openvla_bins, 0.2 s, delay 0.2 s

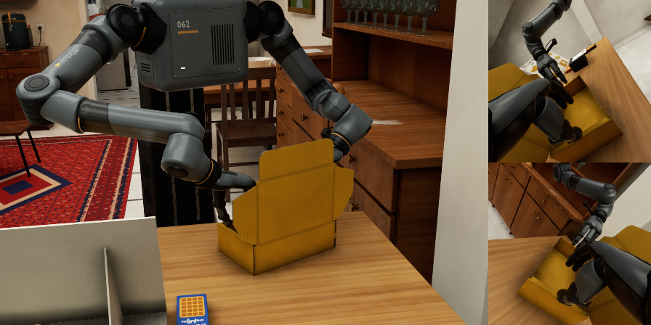R -9 117 1219, 21 89 41, 81 -40 44, 50, tips 17 13 123, 27 79 124, 6 80 124, -13 40 66. L 142 82 1313, -18 97 17, 82 5 57, 50, tips 17 -13 123, 27 -80 125, 6 -80 125, -13 -40 66. Base. Camera 589, -3 -95 -30

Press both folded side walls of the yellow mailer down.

129 136 131 128 128 128 132 128 128 128 128 128 128 128 128 128 128 128 128 128 136 129 128 128 128 133 128 128 128 128 128 128 128 128 128 128 128 128 128 128 128
